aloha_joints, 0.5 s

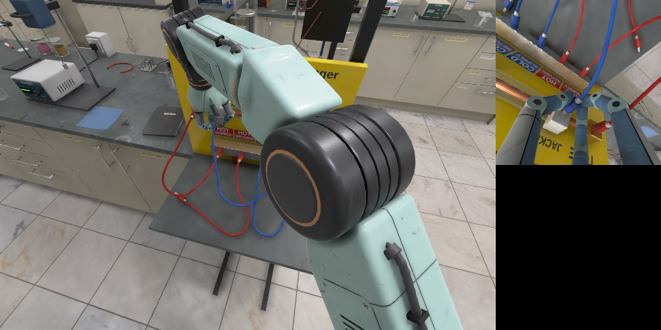R joints -46 39 51 -16 75 -49, 505 439 1159, 27 1 -96, -11 99 -2, 8, tips 0 -16 147, 7 7 143, -4 9 142. Torso joints 294. Base. Head 14 49. Camera 46 229 1544, 64 16 -75, 25 -97 0
[-0.799, 0.672, 0.889, -0.276, 1.301, -0.851, 0.06, 0.000, -0.016, 0.147, 0.007, 0.007, 0.143, -0.004, 0.009, 0.142, 0.294, 0.000, 0.000, 0.000, 0.250, 0.849]

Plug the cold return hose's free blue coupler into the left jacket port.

[-0.801, 0.664, 0.906, -0.277, 1.293, -0.849, 0.00, 0.000, 0.004, 0.137, -0.006, -0.003, 0.134, 0.007, -0.004, 0.133, 0.294, 0.000, 0.000, 0.000, 0.249, 0.850]
